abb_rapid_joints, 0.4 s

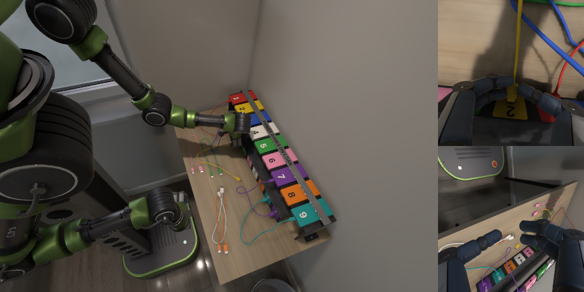R joints -3 -46 135 -8 -79 -78, 231 -158 120, 24 53 -81, 0 84 55, 25, tips 0 -22 129, 12 20 130, -12 20 131. L joints -19 18 65 -36 -96 -71, 544 120 25, 1 -4 -100, 0 100 -4, 8, tips 0 17 129, 12 -4 131, -12 -12 131. Torso joints 728. Base. Camera 254 -455 910, 20 54 -82, 94 -33 1
T_ROB_R: MoveAbsJ [-2.6,-46.4,135.4,-8.3,-78.5,-78.4], vmax, fine, tool0;
T_ROB_R: g_MoveTo 25.0;
T_ROB_R: Set_thumb [0.0,-21.8,129.4];
T_ROB_R: Set_index [11.5,20.4,130.4];
T_ROB_R: Set_middle [-11.5,20.1,130.8];
T_ROB_L: MoveAbsJ [-19.4,18.3,65.5,-35.6,-96.2,-70.7], vmax, fine, tool0;
T_ROB_L: g_MoveTo 8.1;
T_ROB_L: Set_thumb [0.0,17.0,128.7];
T_ROB_L: Set_index [11.5,-4.3,131.3];
T_ROB_L: Set_middle [-11.5,-12.0,130.6];
Set_torso [727.9];
Set_base [0.0,0.0,0.0];

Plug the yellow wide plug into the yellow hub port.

T_ROB_R: MoveAbsJ [-2.6,-46.3,135.4,-8.3,-78.6,-78.4], vmax, fine, tool0;
T_ROB_R: g_MoveTo 24.7;
T_ROB_R: Set_thumb [0.0,-21.9,129.4];
T_ROB_R: Set_index [11.5,20.4,130.3];
T_ROB_R: Set_middle [-11.5,19.7,130.7];
T_ROB_L: MoveAbsJ [-19.1,19.6,63.2,-35.5,-95.4,-70.6], vmax, fine, tool0;
T_ROB_L: g_MoveTo 0.0;
T_ROB_L: Set_thumb [0.0,13.7,127.8];
T_ROB_L: Set_index [11.5,0.5,128.3];
T_ROB_L: Set_middle [-11.5,-9.4,129.3];
Set_base [0.2,0.0,0.0];
